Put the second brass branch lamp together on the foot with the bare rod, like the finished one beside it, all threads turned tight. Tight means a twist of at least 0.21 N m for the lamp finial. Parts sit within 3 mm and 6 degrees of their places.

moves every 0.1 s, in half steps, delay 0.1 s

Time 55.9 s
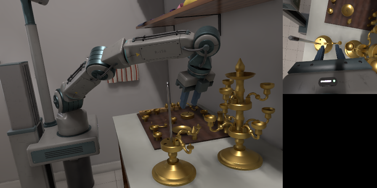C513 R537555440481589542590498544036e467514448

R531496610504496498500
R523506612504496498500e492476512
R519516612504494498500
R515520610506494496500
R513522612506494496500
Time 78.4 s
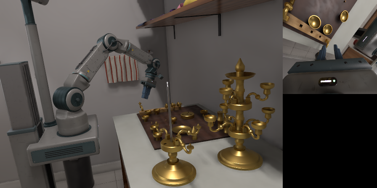C513 R496590601468591473441458431026e453499569

R486478500482546452500
R480484502484548450500
R474498502488548450500
R476520502492544454500
R486544502496536460500
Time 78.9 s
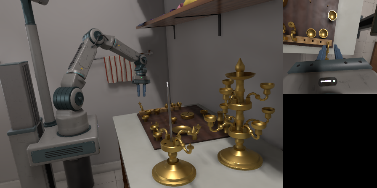C513 R490588601498594467405488471026e431490573

R498548502498526472500
hold
R500506500
R500500498500500500500
hold
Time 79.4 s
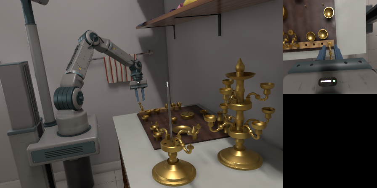C513 R490594601506594466402500482026e427492576

R502512498
R502536492500500502500
R504556490
R504562490
R502554492
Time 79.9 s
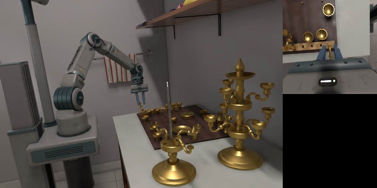C513 R491604600505594465402499482026e429497579

R500542494
R500526496
R500512498
hold
hold
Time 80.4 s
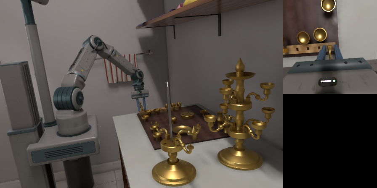C513 R491610599506594466402499482026e430499581

hold
R500498500500502500474
hold
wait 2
R500484498
R500452496
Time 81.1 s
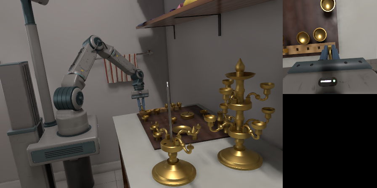C513 R491610599505594466401499483013e430499581

R502428476
R504424440
R504436410
R504450394
R503462386e488452442
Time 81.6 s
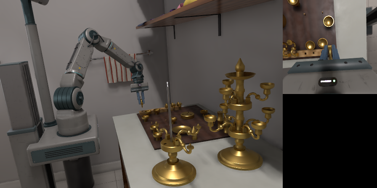C513 R491594586505594466401500483013e427485568

R505470384498500500500e492458444
R505474384
R505476382
R505478382
R503478382
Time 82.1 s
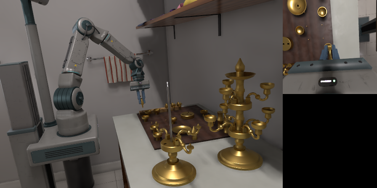C513 R493587556505594465401499483013e426474552

R503478382500496502500
R505478382502490502500
R505478384502482502500
R505478384504476504500
R505478384504468506500
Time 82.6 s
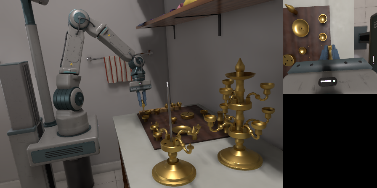C513 R494582527507594468404498474013e425467533

R507478384506462506500
R505480386506452506500
R505482386508444506500
R505484390508438506500
R505486398506436504500
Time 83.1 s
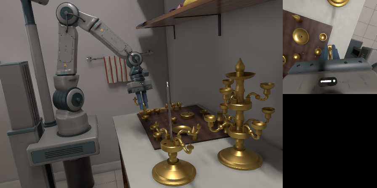C513 R495577501512597477418496442013e422463516

R506488406506436502500
R506492412504438500500
R506494416504440500500e518502488
R506494418502440498500e526504486
R506494412502438496500e534506480
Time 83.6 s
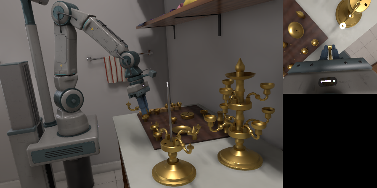C513 R497575476520598492463500407013e423463508

R506496402502438494500
R504498398500440492500
R505498392500444492500
R507500386498450492500
R515504384498456492500
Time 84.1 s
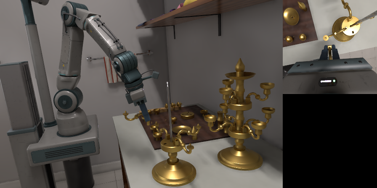C513 R499574450526596506514502401013e438468500

R527510388498464492500
R540516412498474494500
R554524458500482496500
R552522496500488496500
R530512508
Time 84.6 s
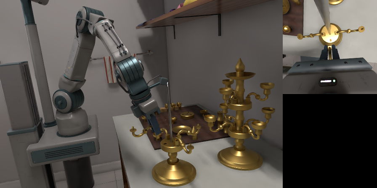C513 R507577429529595512537501407013e452476488

hold
R498498500
hold
R500502500
R502508502498500500500
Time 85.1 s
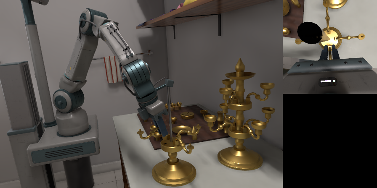C513 R511579430530595513539500408013e454477487

R502512502
R502514502
R500516500
R500520500
R500524500
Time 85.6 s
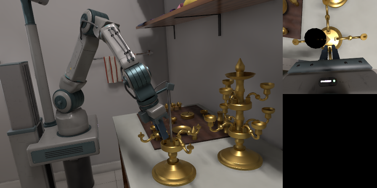C513 R511583431530595512539499408013e456478486

R500526500
R500522500
R500512500
hold
hold
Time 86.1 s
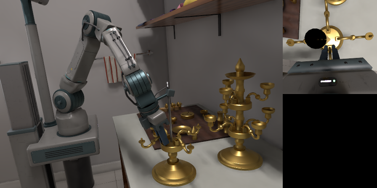C513 R511587431530595512539499408013e457480485

R498500504500516500500
R498500508500532500500
R498498512500540500500e498490532
R498498512500536500500
R500498508500524500500
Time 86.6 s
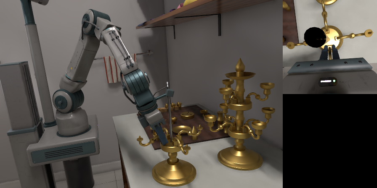C513 R510587432532595504516499401013e456478490

hold
R500500500
hold
R500500500500500500540
R500500500502500500540
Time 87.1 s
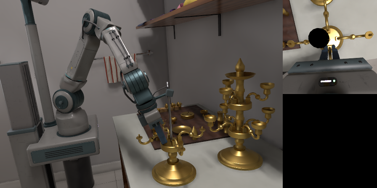C513 R510587433532595503512499401027e456477491

R500500500500500500534
R500500500500500500500
hold
hold
R498496500
R490470498
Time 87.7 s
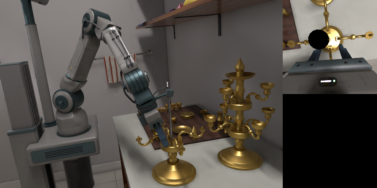C513 R510587433532595503512499401061e456477491

R480442502
R472420522
R472420550
R482444582
R493474604
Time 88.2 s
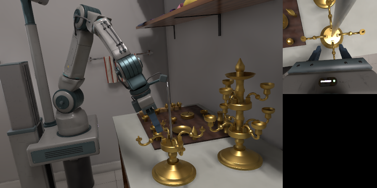C513 R506573437532595503512499401061e445470497

R501498616500498502500
R505510618500494502500
R507518618500490504500
R507524618498484506500
R507530616498476508500
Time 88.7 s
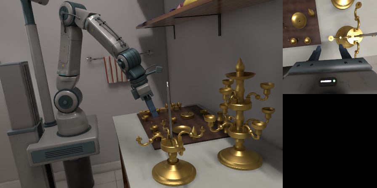C513 R505572468530595504517499401061e428464506

R507540612498470510500
R509556604498466510500
R510572594500466508500
R512588572500472506500
R512600548500478506500e592534520
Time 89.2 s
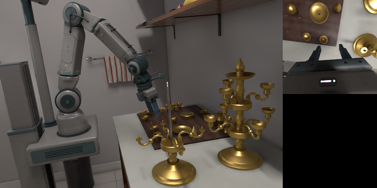C513 R507586495521597509542499409061e439467512

R510596526500486504500e588538510
R508580512500492502500
R504546502502496500500
hold
hold
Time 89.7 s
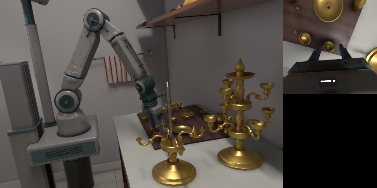C513 R509605499517598511551500414061e454474512

hold
hold
R500500500
R498510502
R498530508
R498544508
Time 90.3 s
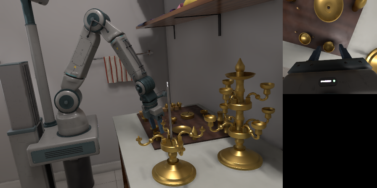C513 R509606500518598511551500414061e455475511

R500544504
R500530500
R500514500
hold
hold
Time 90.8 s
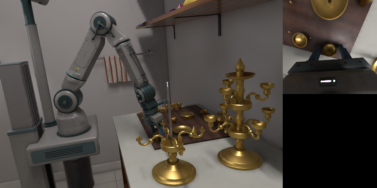C513 R509614501518598511551500414061e460478509

hold
R500500500500500500460
R500500500500500500460
R500500500500500500460
R500500500500500500490
R500482500500500500490
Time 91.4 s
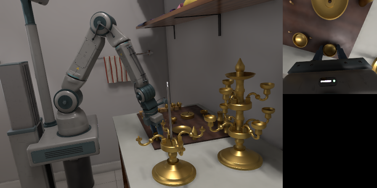C513 R509614501518598511551500414043e460478509

R498452500500500500490
R502422490
R506402472
R512396454500502500500
R516398440500504500500
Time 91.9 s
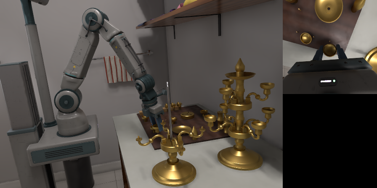C513 R509600498518598511551500414043e450472512

R518404432
R520410424500502498500
R522418418e488494488
R524426412
R526448414
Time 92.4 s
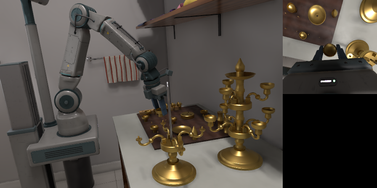C513 R515574479519597511549500413043e441468508

R522478418
R516498440
R508502472498500500500
hold
hold
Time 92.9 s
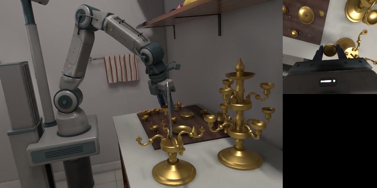C513 R519570464519598511549500413043e446470505

hold
R482514494496500500500
R466526490494500500500
R472526490494500500500
R490520494
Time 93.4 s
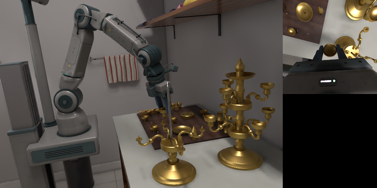C513 R514573463519598508549497413043e444469505

R500516498
R500516500
R498516500
R500518500
R500512498
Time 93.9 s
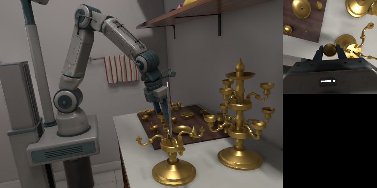C513 R514577463519598507549497413043e446470505

hold
R500500500
hold
R502500500500500500518
hold
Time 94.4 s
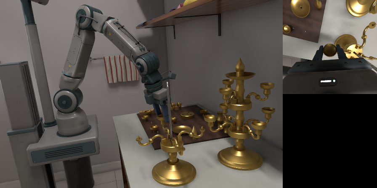C513 R514578462519598507549497413043e447471504

hold
hold
R500496502
R498470502
R498442510500496500500
R494436542500490502500
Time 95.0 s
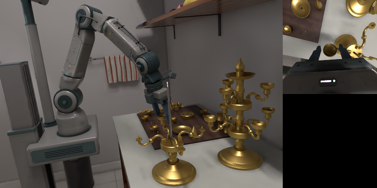C513 R514575463519598507549497413061e443469505

R490452576500482502500
R489484600498474502500
R487512604500468502500
R488532596500462504500
R492538582500460504500
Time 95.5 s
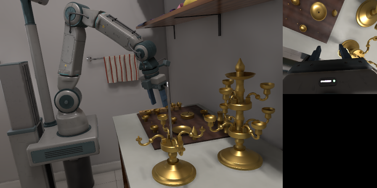C513 R512568481516598509564497423061e434466508

R492540572502460502500
R490542568502462502500
R490546566502460502500
R492550568502460500500
R492554572504460500500
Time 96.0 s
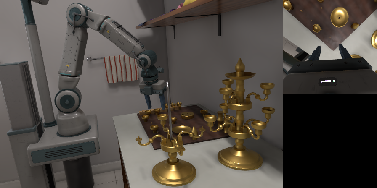C513 R509578500509598515586499450061e437467511

R490562578504462500500e538516524
R492572580504468500500
R492580576504474500500
R494578554502482500500
R494568530502488498500
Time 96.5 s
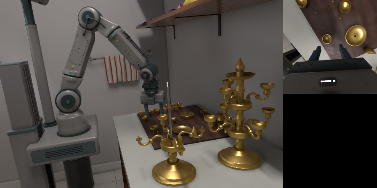C513 R507595519504598520598500478061e448471516

R498542512
hold
R500500500500500500500
hold
R500504500
